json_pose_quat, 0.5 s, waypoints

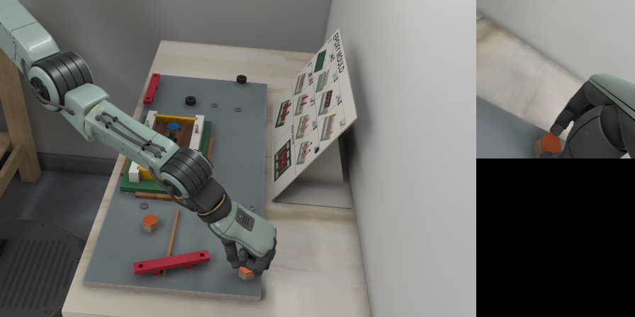R 755 -457 50, 0 0 -100, 98 -20 0, 13, tips 20 33 149, 20 78 150, 8 52 83, -13 49 74. Base. Camera 681 -1146 892, 4 77 -64, 100 0 7
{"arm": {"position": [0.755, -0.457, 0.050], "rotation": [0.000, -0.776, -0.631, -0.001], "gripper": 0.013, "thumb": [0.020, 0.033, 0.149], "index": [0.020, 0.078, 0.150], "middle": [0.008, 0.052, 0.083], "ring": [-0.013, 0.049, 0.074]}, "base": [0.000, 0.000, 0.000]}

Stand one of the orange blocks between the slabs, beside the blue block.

{"arm": {"position": [0.750, -0.447, 0.116], "rotation": [0.001, -0.775, -0.632, -0.002], "gripper": 0.000, "thumb": [0.021, 0.045, 0.146], "index": [0.022, 0.067, 0.147], "middle": [0.008, 0.052, 0.078], "ring": [-0.013, 0.050, 0.069]}}
